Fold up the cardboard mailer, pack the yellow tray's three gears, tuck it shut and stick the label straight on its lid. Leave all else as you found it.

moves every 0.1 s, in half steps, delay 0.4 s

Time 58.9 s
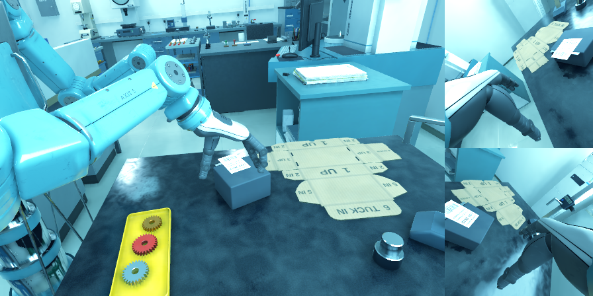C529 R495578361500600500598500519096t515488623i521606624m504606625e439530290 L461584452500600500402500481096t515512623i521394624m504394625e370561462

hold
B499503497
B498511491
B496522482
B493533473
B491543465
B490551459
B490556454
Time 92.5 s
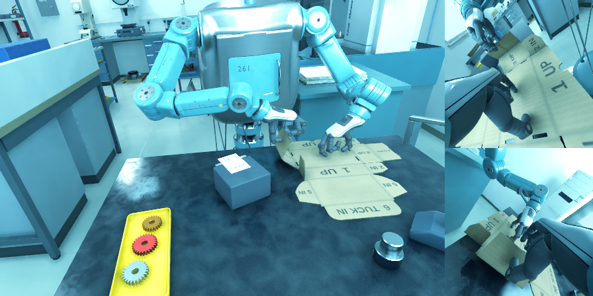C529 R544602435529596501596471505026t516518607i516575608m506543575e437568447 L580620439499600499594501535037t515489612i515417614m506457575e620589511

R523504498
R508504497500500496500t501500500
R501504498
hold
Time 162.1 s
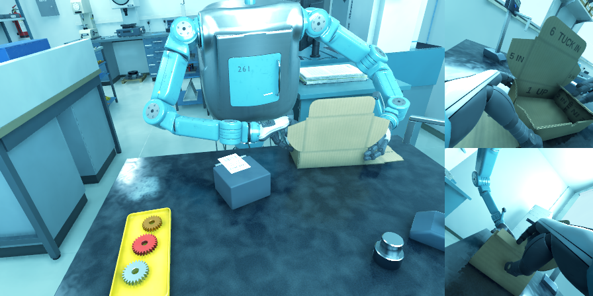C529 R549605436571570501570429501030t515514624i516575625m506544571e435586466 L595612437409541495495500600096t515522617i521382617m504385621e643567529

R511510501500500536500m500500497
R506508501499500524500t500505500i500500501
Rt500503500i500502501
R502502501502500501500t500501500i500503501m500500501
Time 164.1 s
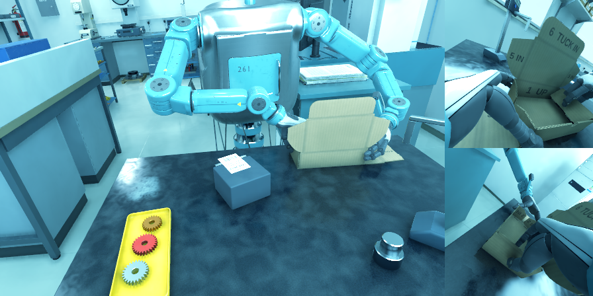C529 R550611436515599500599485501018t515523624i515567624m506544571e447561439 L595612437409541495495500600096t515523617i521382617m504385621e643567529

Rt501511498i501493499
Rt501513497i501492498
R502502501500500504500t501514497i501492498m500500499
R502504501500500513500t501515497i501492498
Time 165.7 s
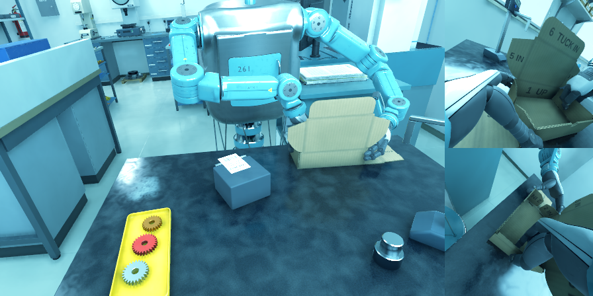C529 R549613436470596499596530500004t515531623i516557623m507544565e468552435 L595612437409541495495500600096t515523617i521382617m504385621e643567529

R497506501501498503500t502519494i502486495m500501499 Lt501497501
R493508501501498507500t502514496i502491497
R493508501500500504500t502510497i501494498 Lt501497501
R493506501502500496500t501506498i500496499
R491504500502500487500t501504499i500498500e470504499 L498500499
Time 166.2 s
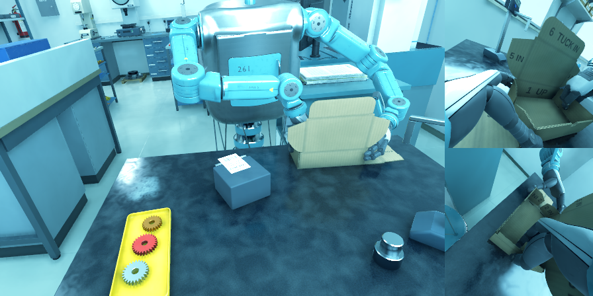C529 R548613436470595500595530500003t515532623i516557624m507545564e469551435 L595612437409541495495500600096t515523617i521382617m504385621e643567529

R491500500501500476500t501503500i500498500
R489494499500500469500
R489490499501500465500
R491490500502500463500m500499501
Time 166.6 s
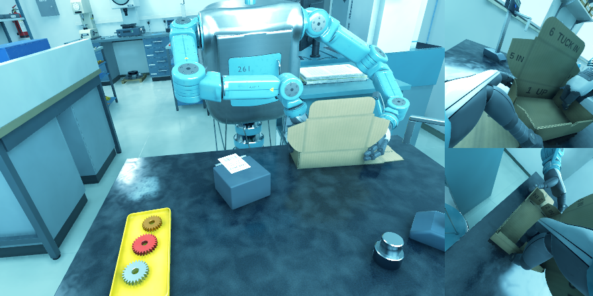C529 R548613436469595500595531501004t515533623i516559624m507545563e468551435 L595612437409541495495500600096t515522617i521382617m504385621e643567529

R493490501500500462500t500501500i500497499m500499502
R493494501500500462500i500498500m500499503
R491498500501500461500t500499500i500499500m500499504 Lt499499501m500502500
R491502500502500463500m500499504
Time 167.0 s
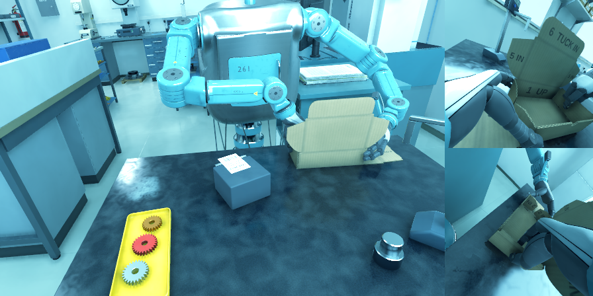C529 R547612436487599499599513501005t515533624i516560625m507545563e456554435 L594612436409541495495500600096t516522617i521382617m504385621e643567529

R494506499501500465500m500500504
R496508500501500476500m499500504
R498512499i500498499 Lt499497501
R500514500501500503500t501500500m500500503
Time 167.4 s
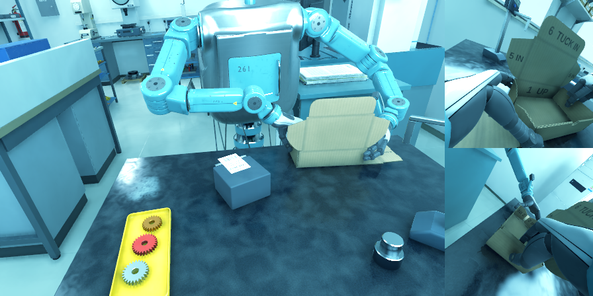C529 R546610436518598500598482501005t515533624i515562626m507544566e443561440 L594612436409541495495500600096t516522617i521382617m504385621e643567529

R500518500501500512500m500500503
R502522501501500516500t500501500i500497499 Lt500497502
R502526501500500518500t500503500i501495499m500500502 Lt500496502
R500528500501500516500t500505499i501494499m500500501
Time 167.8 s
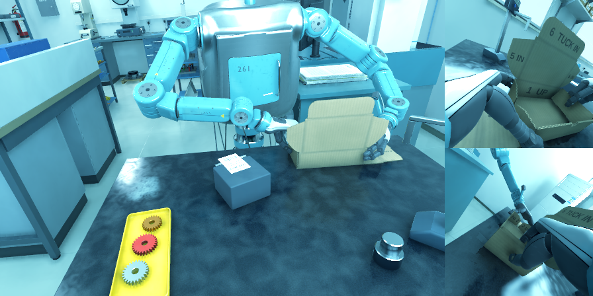C529 R546611436535594500594465501006t515531624i515563626m506543569e437564445 L594612436409541495495500600096t515523617i521382617m504385621e643567529

R500530500502500514500i501494499m500500501
R497530501t500503499i500497499m500500501
R496528500503500508500t500502500i500499500
Rt500502500i500501500m500499503
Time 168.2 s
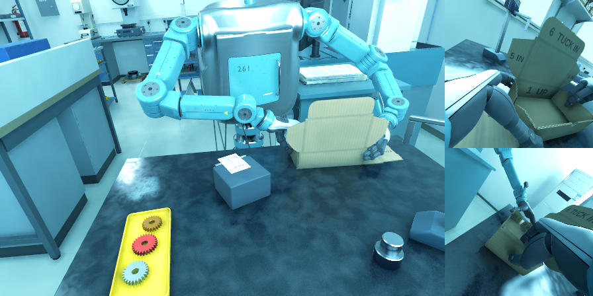C529 R547612436528596499596472501006t515531624i515562625m507544568e440564443 L594612437409541495495500600096t515523617i521382617m504385621e643567529

Rt500501500i500501500m500498504
Ri500501500m500498505
Rt501507498i501496499
R497524501t501516495i502487495m500499504
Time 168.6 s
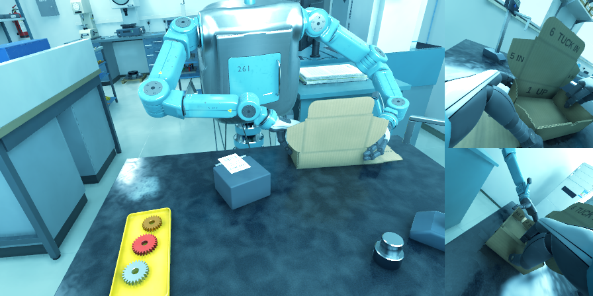C529 R547612436523597499597477501005t515531624i516558625m507545565e442563442 L594612437409541495495500600096t515522618i521382617m504385620e643567529

Rt503525490i504478490m500499501
Rt503526490i504478490m499500500
Rt503526490m500500499
Rm500499499
Rm500499499
hold
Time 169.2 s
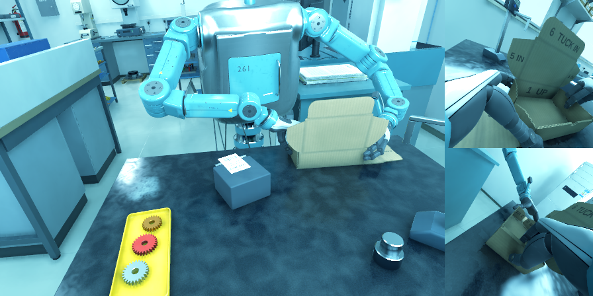C529 R547613436523597499597477501003t515532624i516556624m507545565e442563442 L594612437409541495495500600096t515522618i521382617m504385620e643567529

hold
R495524502t502523491i503482492
R496526503503502504500t501511497i501492497m500499500
R497528501502502505500t500499500i499500500m500500501
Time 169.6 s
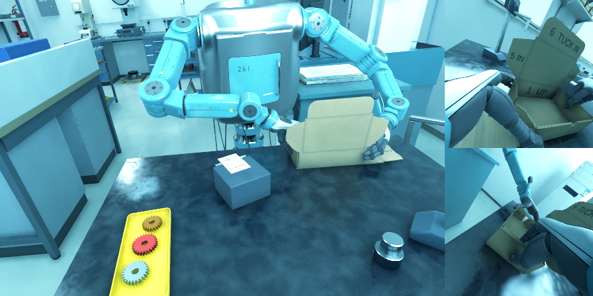C529 R547613436522598499598478501003t515532624i516555624m507547563e442563442 L594612437409541495495500600096t515522618i521382617m504385621e643567529

R496532503504500506500i496501500m500500501
R496534503503500508500i499501500
R496536503501500512500t500501500
R495536502502500510500
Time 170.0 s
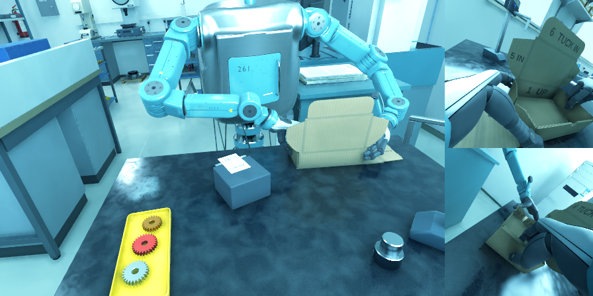C529 R547613436522598499598478501003t516533624i520555624m506547562e442563442 L594612437409541495495500600096t515522618i521382617m504385621e643567529

Rm500500503
Rt500503499m500500503
Rm500500504
Rt499501499i499503500
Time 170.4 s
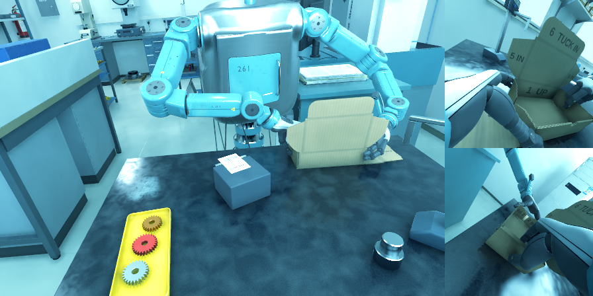C529 R547613436519598499598481501006t516530624i517556624m506547561e444563441 L594612437409541495495500600096t515522618i521382617m504385620e643567529

R492528503t499500499i499504500m500500505
R494522504t499499499
R494510504505500509500m500500506e505492494
R496496503504500511500t500499500m500500506e510482489
R501478503503500512500m500501507
R504462502500500513500
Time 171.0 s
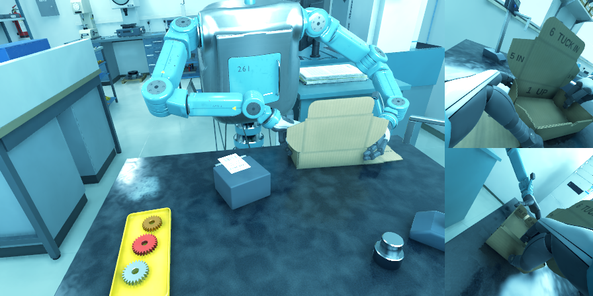C529 R547613436517598498598483501008t515529624i516559624m507546561e444563441 L594612437409541495495500600096t515522618i521382617m504385621e643567529

R502450501500500518500m500500499
R502448501500500518500i501497499m500499497
R503466499499502511500
R502488501500500504500t501502500i500502501m499497508
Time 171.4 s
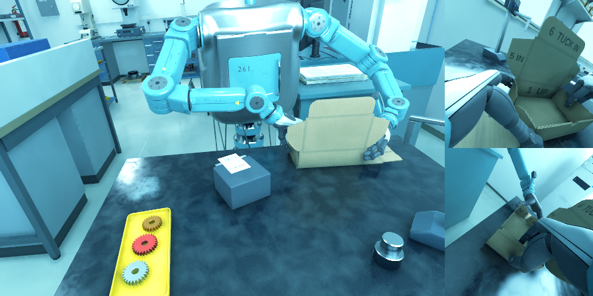C529 R547610436510600500600490501011t515528623i515562624m507547567e446559439 L594612436409541495495500600096t515522617i521382617m504385621e643567529

Rt501505499i500499500m500497506
Rt501507499i500498500m500498502
Rt500499501i499505501m500500502
hold
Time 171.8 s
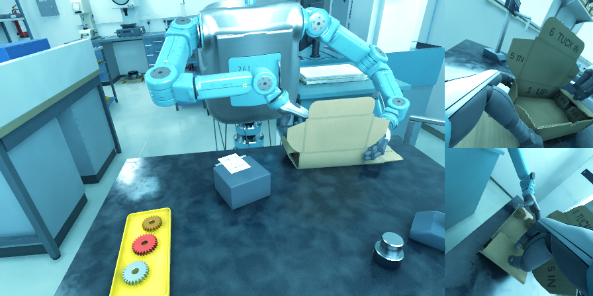C529 R547602436500600500600500501010t515527623i516559623m507546565e450552435 L595612436409541495495500600096t515522617i521382617m504385620e643567529

Rm500499503
R501502498m500500502
hold
hold
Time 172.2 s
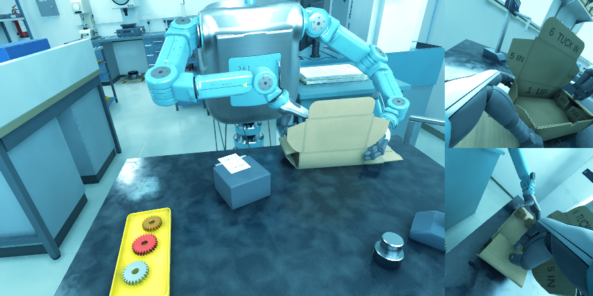C529 R547601436500600500600500501006t516531623i516561624m506543571e451552435 L594612436409541495495500600096t515522617i521382617m504385620e643567529

hold
R489492499501500485500t500494500i500506500
R477484498501498470500t500490500i500510500
R469490496500498462500
R470502499501500461500t500494500
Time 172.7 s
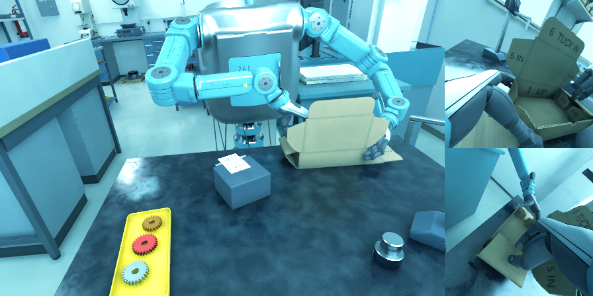C529 R547602436500600500600500501011t515528624i515565625m506543574e451552435 L594612436409541495495500600096t515522617i521382617m504385620e643567529

R471514499501500461500
R475522501500500462500i500501500
R484526501502500463500
R496526500502500463500
